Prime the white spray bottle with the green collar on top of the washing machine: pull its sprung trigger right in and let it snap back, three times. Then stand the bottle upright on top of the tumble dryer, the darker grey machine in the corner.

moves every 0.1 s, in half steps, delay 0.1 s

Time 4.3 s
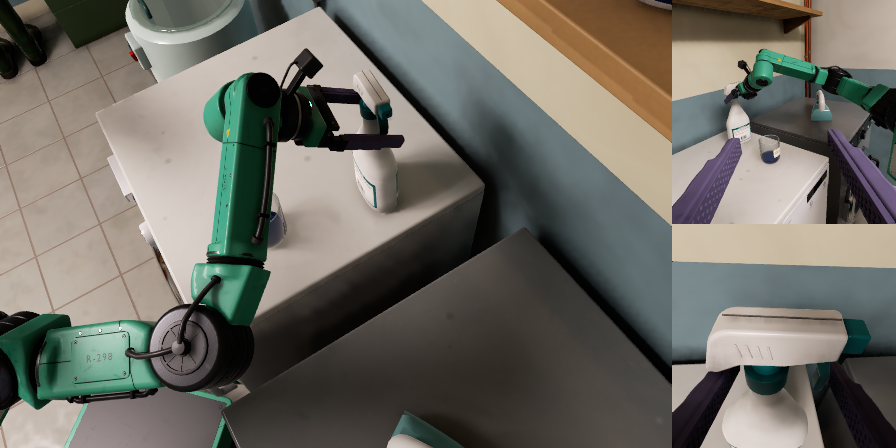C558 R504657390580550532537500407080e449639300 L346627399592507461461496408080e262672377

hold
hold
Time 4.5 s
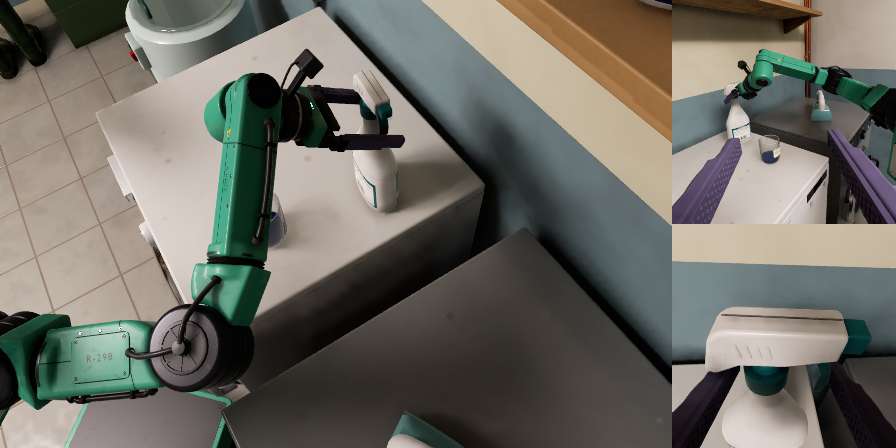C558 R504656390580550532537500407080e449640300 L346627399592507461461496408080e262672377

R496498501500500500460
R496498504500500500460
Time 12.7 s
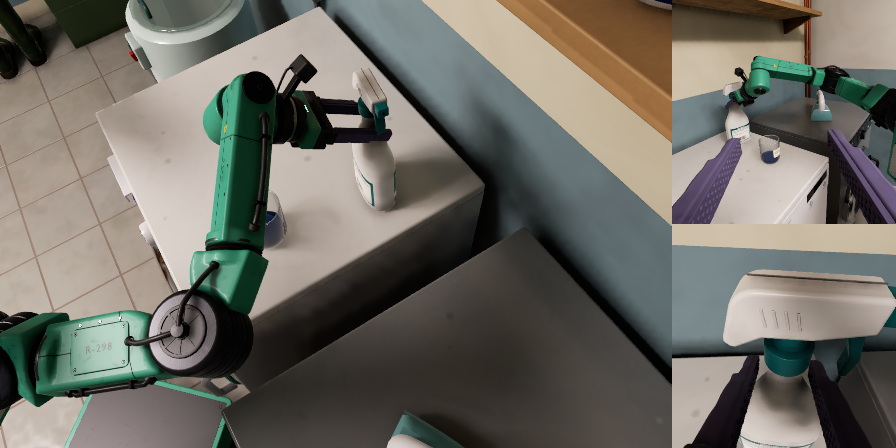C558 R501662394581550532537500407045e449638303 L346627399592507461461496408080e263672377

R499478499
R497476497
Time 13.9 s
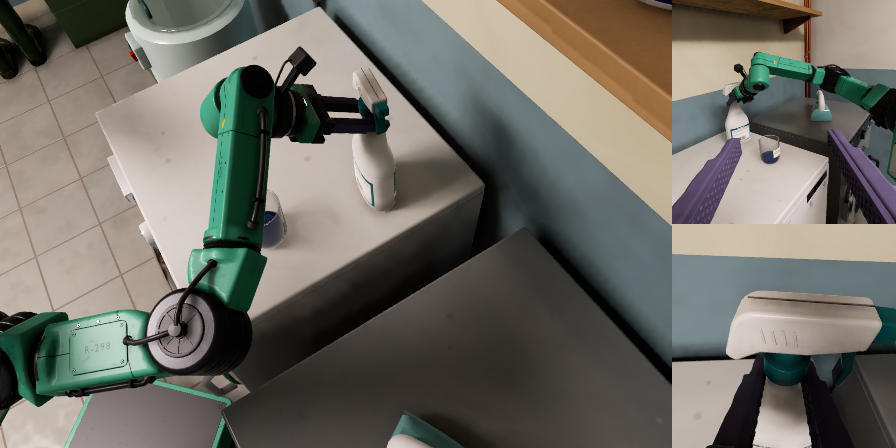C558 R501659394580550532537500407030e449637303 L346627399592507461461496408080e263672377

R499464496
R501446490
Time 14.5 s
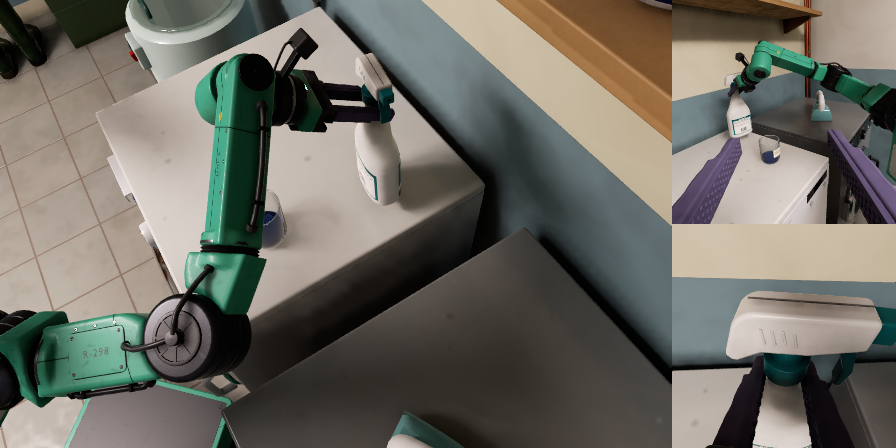C558 R503649391580550532537500407030e449636301 L346627399592507461461496408080e262672377

hold
hold
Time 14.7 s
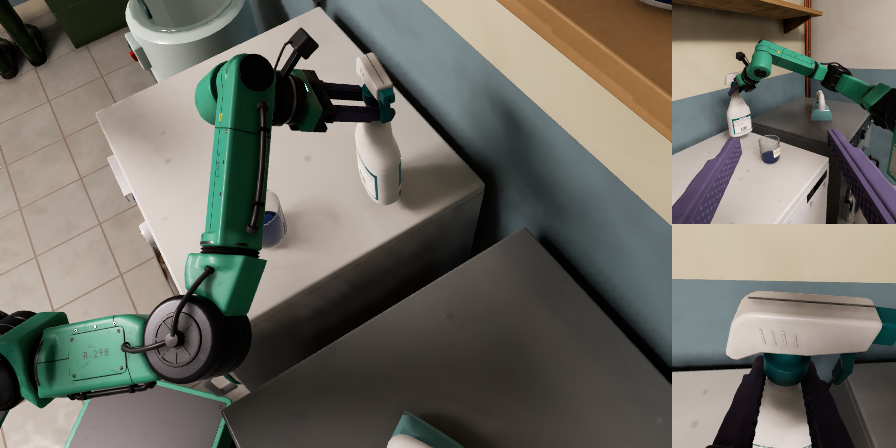C558 R503649391580550532537500407030e449636301 L346627399592507461461496408080e262672377

hold
R494490494
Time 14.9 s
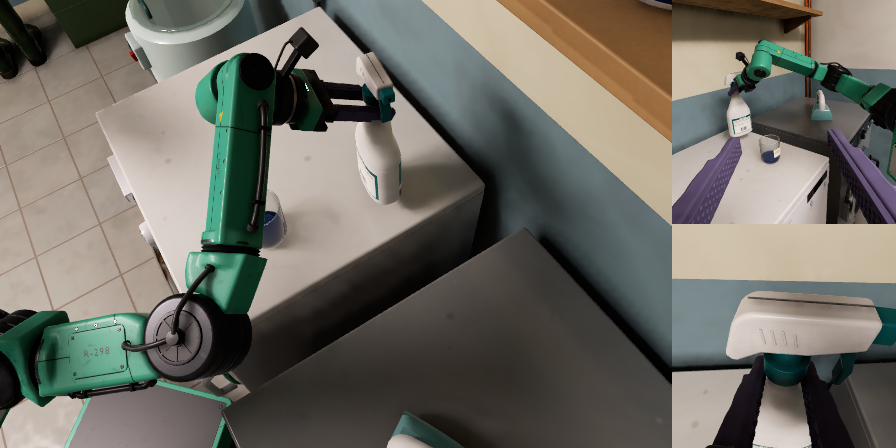C558 R503649391580550532537500407030e449636301 L346627399592507461461496408080e262672377

R493490493
hold
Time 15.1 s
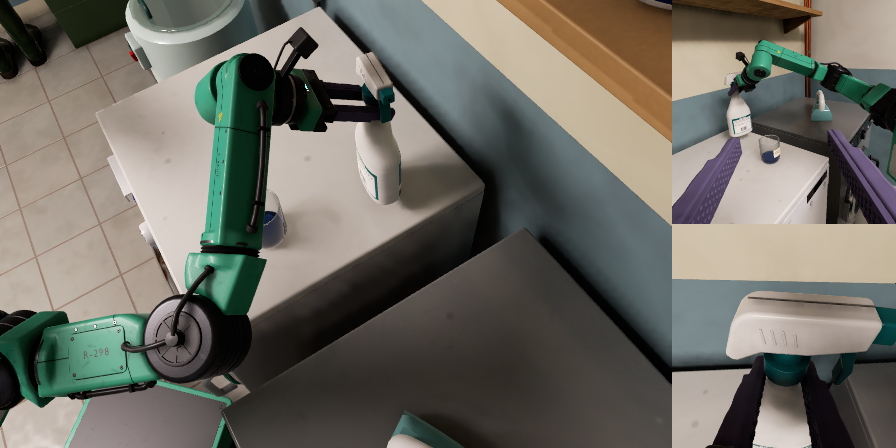C558 R503649391580550532537500407030e449636301 L346627399592507461461496408080e262672377

hold
hold
R508486472
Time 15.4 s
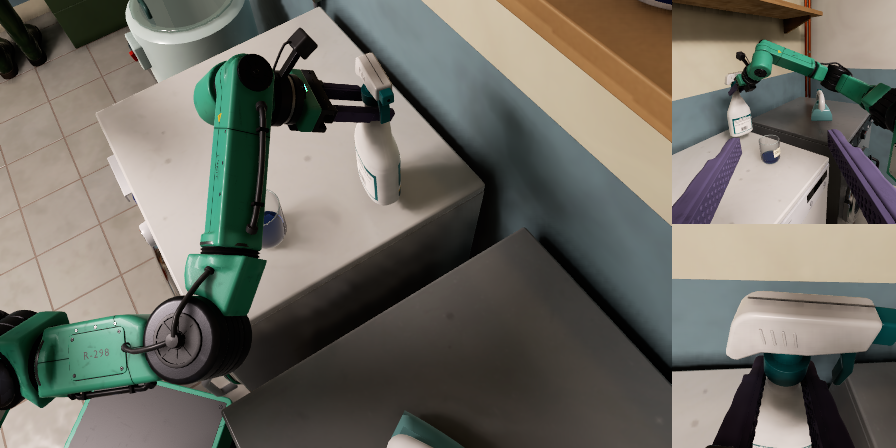C558 R503649391580550532537500407030e449636301 L346627399592507461461496408080e262672377

R522482446
R536480423
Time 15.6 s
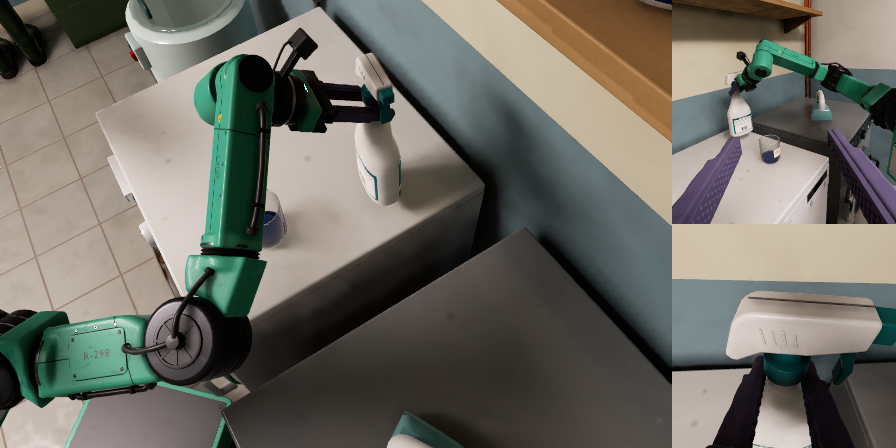C558 R504648387580550532537500407030e449639297 L346627399592507461461496408080e262672377

R542480412
R546484408501506499500
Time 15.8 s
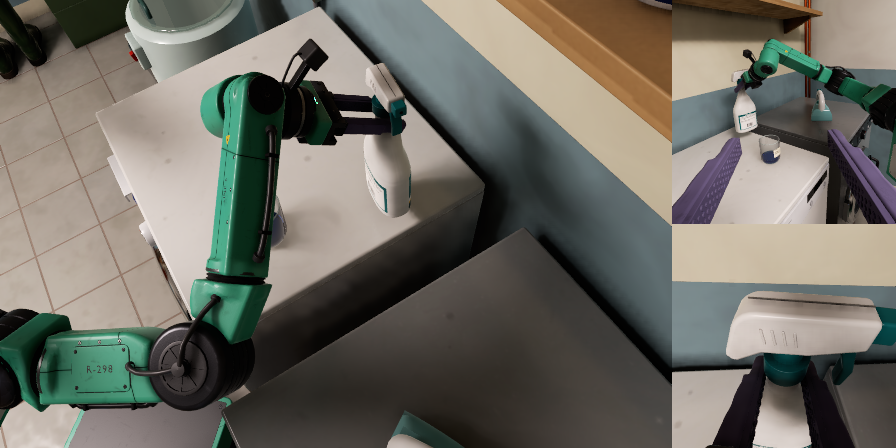C558 R508647381580550532537500407030e449642294 L346627399592507461461496408080e262672377

R546490408501512499500
R544492406501514499500
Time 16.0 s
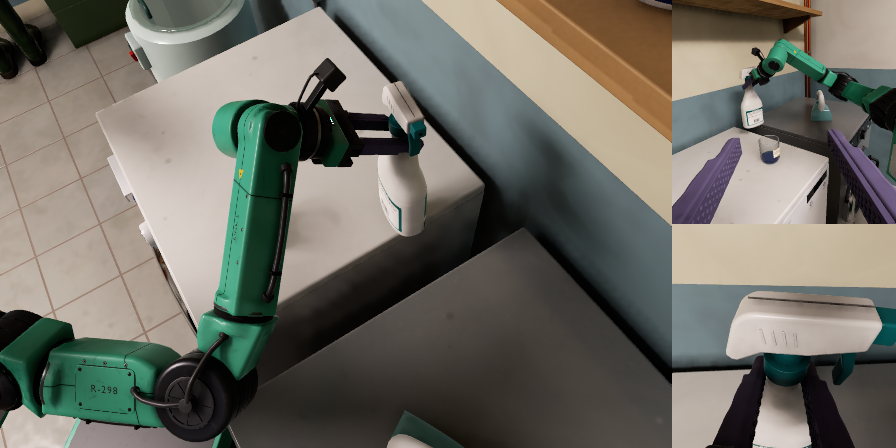C558 R514646369581550530535500406030e449650288 L346627399592507461461496408080e262672377

R544492403500514500500
R546490405501514499500
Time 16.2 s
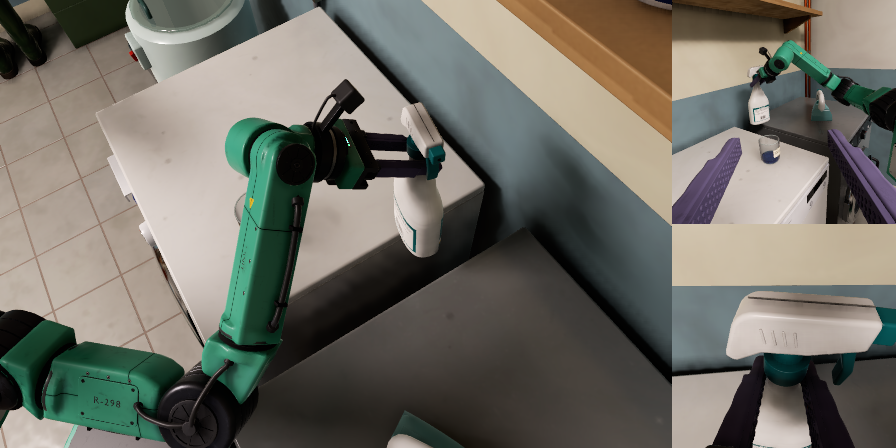C558 R519646359583550526530500405030e448655285 L346627399592507461461496408080e262672377

R546492405501514499500
R546492405501512499500
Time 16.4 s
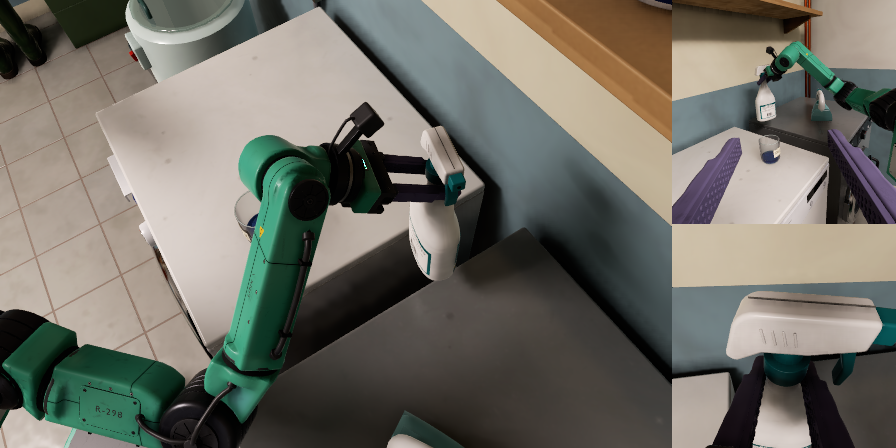C558 R524646349584550522525500403030e447659283 L346627399592507461461496408080e262672377

R544492406501512499500e493516485
R543496410501514499500
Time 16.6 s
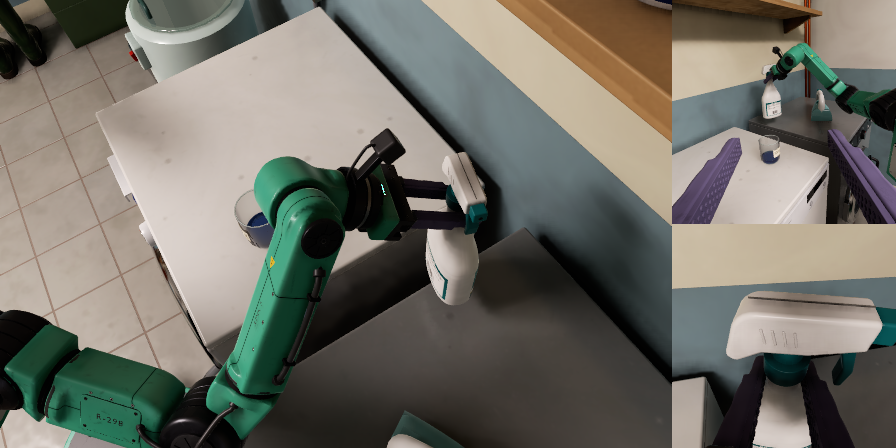C558 R528646341584550519522500403030e446661282 L346627399592507461461496408080e262672377

R537504416500516500500
R528518435
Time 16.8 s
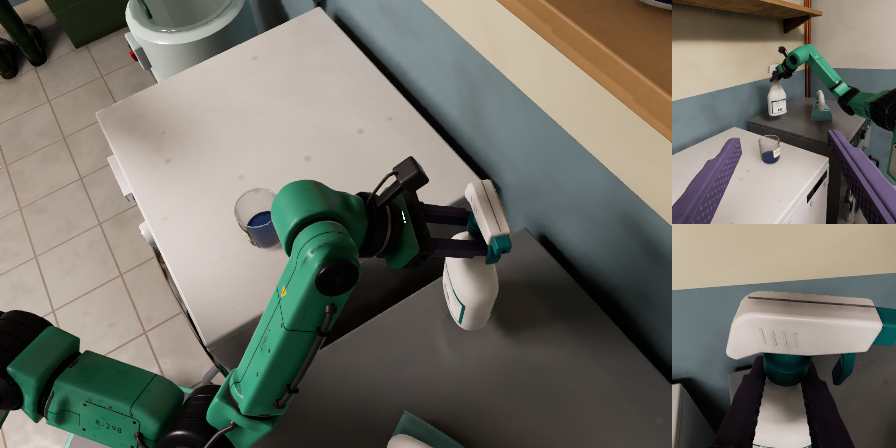C558 R534646331585550515517500402030e445663281 L346627399592507461461496408080e263672377

R518534456501504499500
R508540477
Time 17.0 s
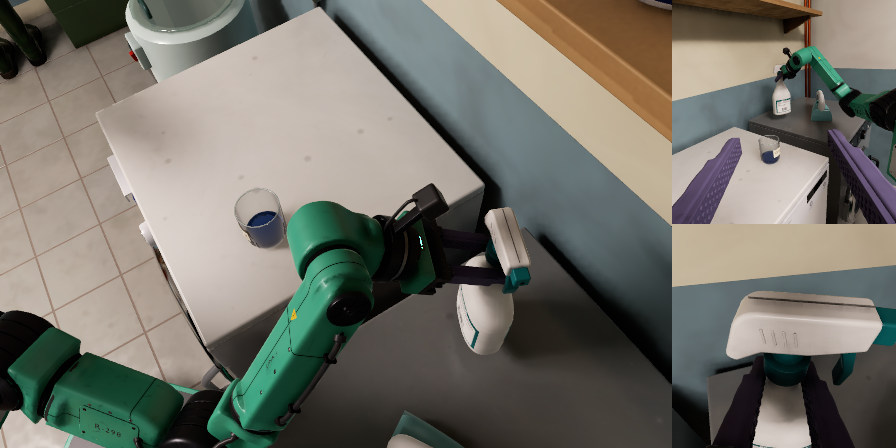C558 R538650323586550511513500401030e443667279 L346627399592507461461496408080e263672377

R498536490
R494526497
